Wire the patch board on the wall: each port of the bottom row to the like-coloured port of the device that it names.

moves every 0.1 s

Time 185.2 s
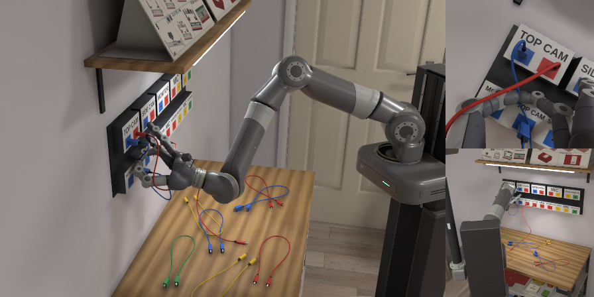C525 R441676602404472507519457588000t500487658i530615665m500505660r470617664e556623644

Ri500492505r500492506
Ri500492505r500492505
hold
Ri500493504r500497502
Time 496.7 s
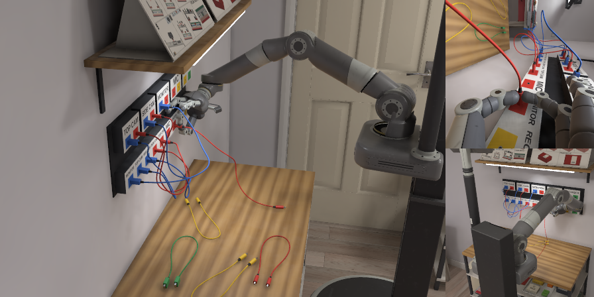C525 R465690698460533415490406468003t500487657i530599674m500513660r470574678e575621728

R495498505
hold
R494498505
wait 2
R498499503
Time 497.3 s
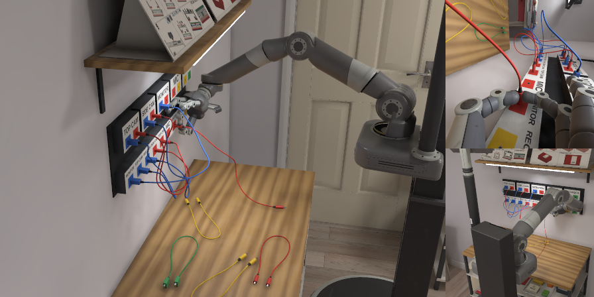C525 R465690698459533415490406468003t500487657i530599674m500513660r470574678e574621728

R501499500
R502499500
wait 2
Rt500509494m500485491
Rt500501500m500499500
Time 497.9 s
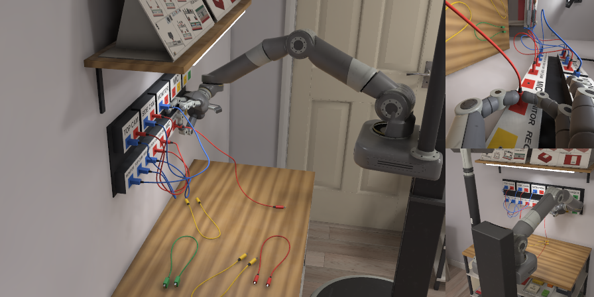C525 R465690698459533415490406468003t500487657i530599674m500513660r470574678e575620727

Rt500498500m500501500
R501500500t500497500m500503500
Rt500496499m500503499
Rt500491500i500507496m500507499r500514498
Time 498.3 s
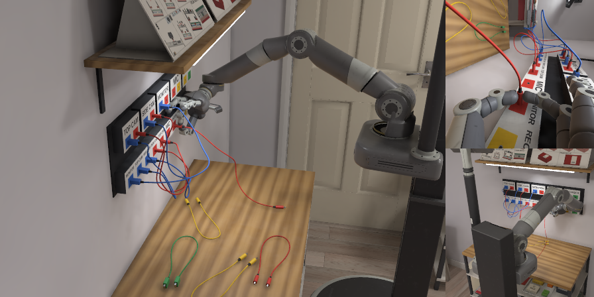C525 R465690698459533415490406468008t500484657i530599674m500516661r470574678e575620727

Rt500491500i500516490m500508499r500527493
Ri500516490m500506500r500538487
Ri500516489r500528488
Ri500512491r500522488
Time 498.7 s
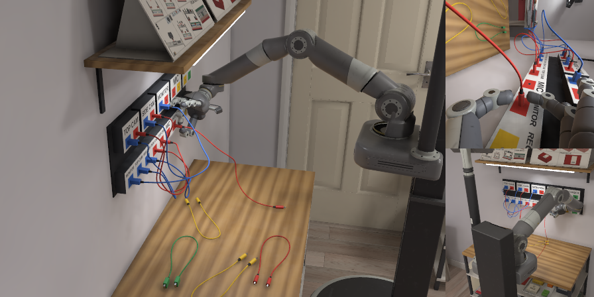C525 R465691698459533415490406468023t500476657i530616664m500523660r470602672e575620727

Ri500508493r500518489
Rt500500501r500519487
Ri500502498r500520486
Ri500505496r500525480
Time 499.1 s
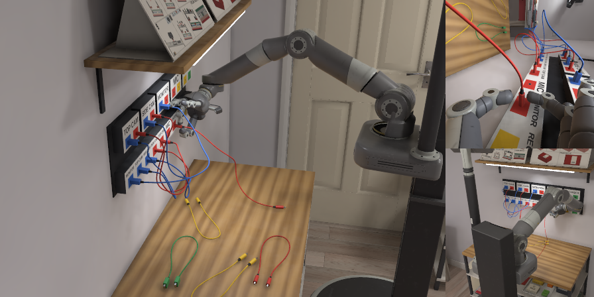C525 R465691698459534415490406468024t500475658i530620661m500523660r470604673e575620727

R501496501i500505496r500528476
R501496502i500504496r500530475
R502494506499500501500i500501499r500531473
R505491512i500501499r500532471
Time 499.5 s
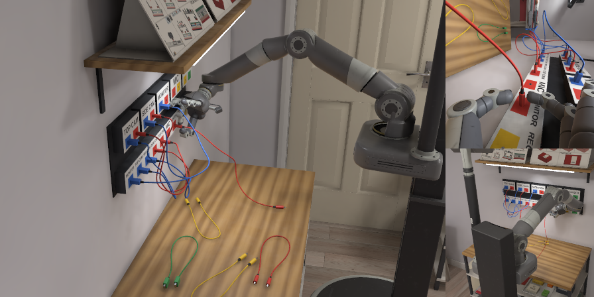C525 R465691698460535415489406466024t500475658i530623659m500523660r470605671e575619727

R510488517i500503497r500533471
R518485519i500503497r500534468
R528482516r500538465
R538479511r500540462
